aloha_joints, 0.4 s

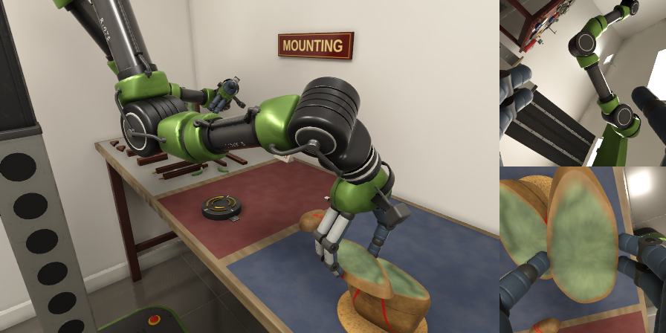R joints 75 13 93 34 -85 122, 270 -682 156, -1 1 -100, -97 23 1, 58, tips 0 -37 145, 12 38 146, -12 37 146. L joints 0 23 53 116 -107 131, 478 17 283, -65 -76 0, 50 -43 76, 91, tips 0 55 145, 12 -54 146, -12 -54 146. Torso joints 789. Base. Camera -94 -930 480, 53 76 -38, 81 -59 -4
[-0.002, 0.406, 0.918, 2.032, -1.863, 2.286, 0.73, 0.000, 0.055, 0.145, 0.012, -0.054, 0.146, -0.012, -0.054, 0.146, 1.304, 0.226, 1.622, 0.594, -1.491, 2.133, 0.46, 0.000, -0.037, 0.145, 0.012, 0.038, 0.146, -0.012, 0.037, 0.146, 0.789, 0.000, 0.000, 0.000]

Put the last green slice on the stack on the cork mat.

[-0.002, 0.406, 0.917, 2.032, -1.864, 2.285, 0.73, 0.000, 0.055, 0.145, 0.012, -0.054, 0.146, -0.012, -0.054, 0.146, 1.309, 0.239, 1.597, 0.588, -1.470, 2.126, 0.34, 0.000, -0.014, 0.140, 0.012, 0.019, 0.142, -0.012, 0.018, 0.142, 0.789, 0.000, 0.000, 0.000]
